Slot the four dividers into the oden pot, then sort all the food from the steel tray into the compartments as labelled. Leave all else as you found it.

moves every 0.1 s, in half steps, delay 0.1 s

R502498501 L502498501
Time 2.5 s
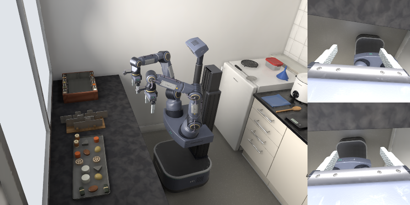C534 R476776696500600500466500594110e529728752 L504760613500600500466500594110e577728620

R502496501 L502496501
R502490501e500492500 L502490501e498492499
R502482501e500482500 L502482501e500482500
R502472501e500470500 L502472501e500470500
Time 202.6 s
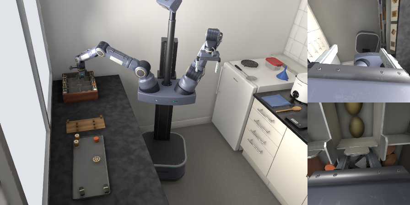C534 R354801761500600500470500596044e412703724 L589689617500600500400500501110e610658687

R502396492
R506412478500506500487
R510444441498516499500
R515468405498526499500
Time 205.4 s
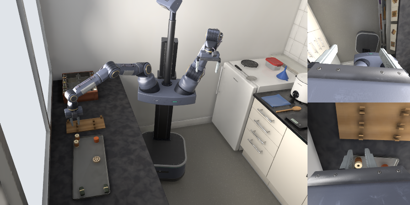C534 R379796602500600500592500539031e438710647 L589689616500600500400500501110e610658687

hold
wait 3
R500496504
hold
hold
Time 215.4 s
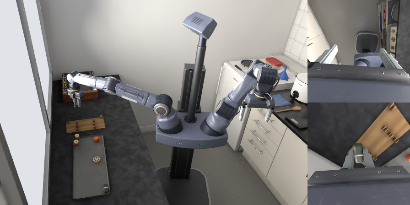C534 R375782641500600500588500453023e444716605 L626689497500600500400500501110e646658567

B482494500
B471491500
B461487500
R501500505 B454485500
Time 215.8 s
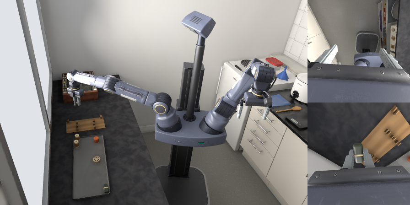C534 R372782649500600500588500453023e441716616 L623690505500600500400500501110e643658578

B447482500
B442481500
B436479501
B432478501
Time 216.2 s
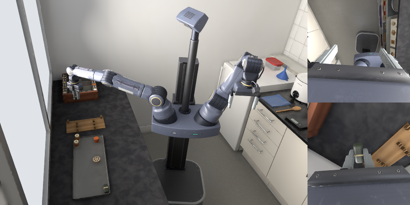C534 R365782671500600500588500453023e433716640 L616689528500600500400500501110e636658602

B431478500
B432478500
B434478500
B438479500
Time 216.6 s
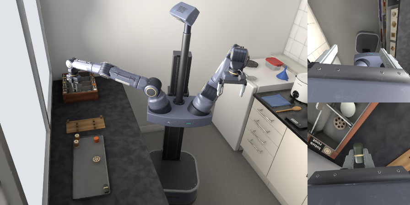C534 R356782700500600500589500453023e425716667 L608689557500600500400500501110e627658630

B441481500
B449483500
B457486500
B465489500
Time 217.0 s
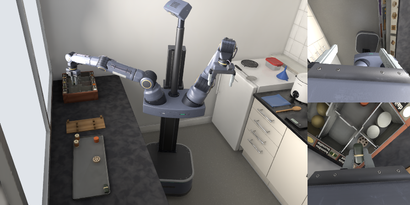C534 R349782724500600500588500453023e418716690 L600689581500600500400500501110e620658652

B474492500
B484495500
hold
hold
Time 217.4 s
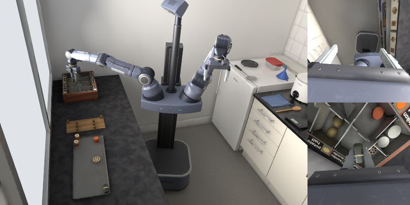C534 R346782733500600500589500453023e416716697 L597689590500600500400500501110e618658660

hold
hold
hold
R500514507
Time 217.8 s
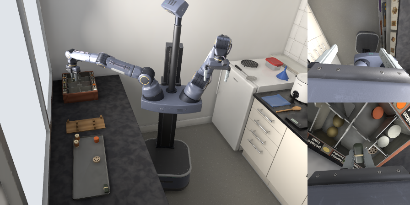C534 R346782732500600500589500454023e416716697 L597689589500600500400500501110e618658660

R500532512
R501554510
R501564505
R502568501
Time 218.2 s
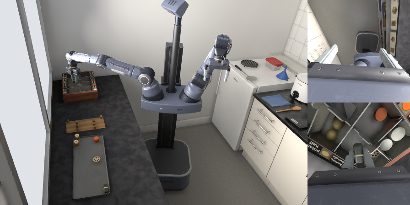C534 R346790734500600500589500453023e415722699 L597689589500600500400500501110e618658660

R502566501
R502562501
R502554501
R502540501
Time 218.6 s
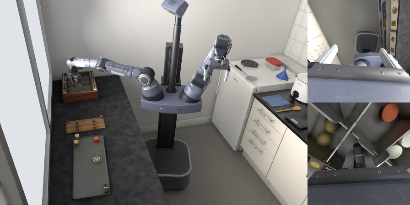C534 R346804734500600500589500453023e414729699 L597689589500600500400500501110e618658660

R502530501500500500505
R502514501
hold
hold
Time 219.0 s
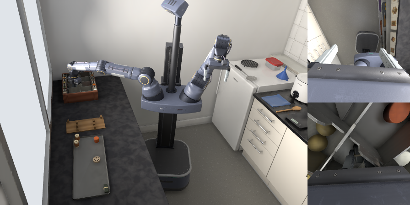C534 R346809734500600500589500453025e414732700 L597689589500600500400500501110e618658660

hold
hold
R502476501
R502450501
R502416501
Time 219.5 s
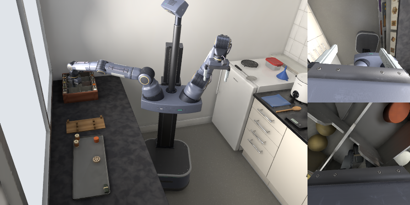C534 R346806734500600500589500453028e414729699 L597689589500600500400500501110e618658660

R504396498
R507394492
R513414477500496500524
R526444443500492500500
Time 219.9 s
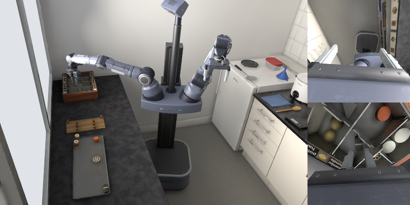C534 R346787733500600500589500454028e416716696 L597689589500600500400500501110e618658660

R538468406500488500500
R550486381500484500500e529410392
R554494374500482500500
R556498371498482499500
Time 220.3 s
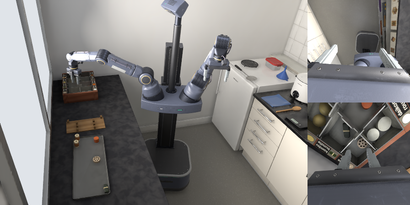C534 R354781714499600500593501462052e422697676 L597689589500600500400500501110e618658660

R556500371499482497500
R556504371501482498500
R555508372500482500500
R555512372500482500500
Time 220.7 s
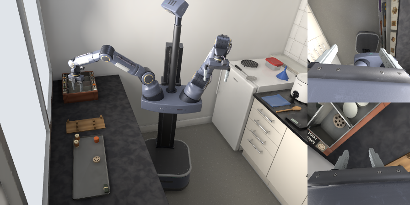C534 R366782687500600500597501475052e433685663 L597689589500600500400500501110e618658660

R555512372498482499500
R553514371498482499500
R554514374500484500500
R554514374500484500500
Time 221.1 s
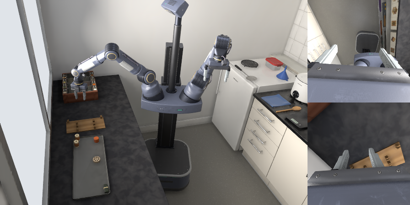C534 R377785660500600500599500488052e441680653 L597689589500600500400500501110e618658660

R554514374500482500500
R555516372498482499500
R553516371498482499500
R554514370500482500500
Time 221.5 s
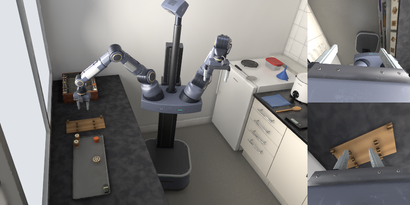C534 R388789633500600500600500500052e448680644 L597689589500600500400500501110e618658660

R553514371500482500500
R555514372500482500500
R556516371498482499500
R554516374500482500500
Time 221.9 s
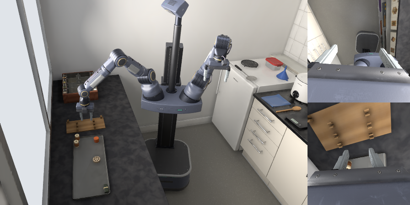C534 R400792606500600501599500513052e454684632 L597689589500600500400500501110e618658660

R551516375500482500500
R552514373500482500500
R553514371497482501500
R556516371497482501500
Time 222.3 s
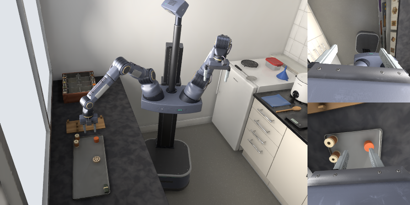C534 R410795579500600501597500526052e460694620 L597689589500600500400500501110e618658660

R555516372498482499500
R549514378500484500500
R548512384500484500500
R539510412497488501500
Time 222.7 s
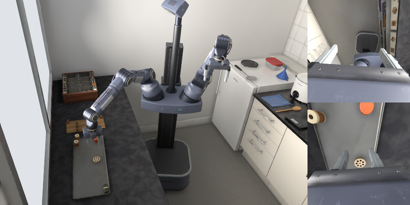C534 R422799553500600501593500538052e464710609 L597689589500600500400500501110e618658660

R525506440497492501500
R511500469
R503498490
hold
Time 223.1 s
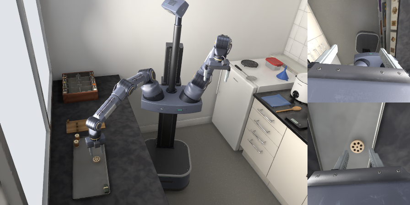C534 R426800542500600500591500542052e465719606 L597689589500600500400500501110e618658660

hold
R501498503500498500500
R501500503
R501512503
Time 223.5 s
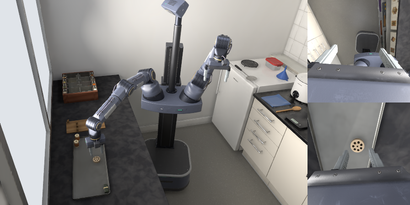C534 R426800542500600500590500543052e465719606 L598689589500600500400500501110e618658660

R499528502
R497544501
R498554499
R499548502
